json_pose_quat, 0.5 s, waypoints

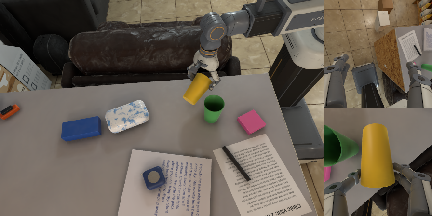R 173 -670 99, 8 -7 -99, -68 -74 0, 64, tips 0 -42 145, 12 38 147, -12 39 147. L 547 -54 318, 22 -34 -92, -25 -93 28, 126, tips 0 75 145, 12 -74 147, -12 -74 147. Camera 670 -778 777, -50 -7 -87, 2 100 -9
{"right": {"position": [0.173, -0.670, 0.099], "rotation": [0.019, 0.930, -0.363, 0.049], "gripper": 0.064, "thumb": [0.000, -0.042, 0.145], "index": [0.012, 0.038, 0.147], "middle": [-0.012, 0.039, 0.147]}, "left": {"position": [0.547, -0.054, 0.318], "rotation": [0.158, 0.973, -0.107, 0.129], "gripper": 0.126, "thumb": [0.000, 0.075, 0.145], "index": [0.012, -0.074, 0.147], "middle": [-0.012, -0.074, 0.147]}}

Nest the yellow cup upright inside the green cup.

{"right": {"position": [0.174, -0.696, 0.179], "rotation": [0.087, 0.969, -0.171, -0.156], "gripper": 0.050, "thumb": [0.000, -0.029, 0.144], "index": [0.012, 0.027, 0.145], "middle": [-0.012, 0.027, 0.146]}}
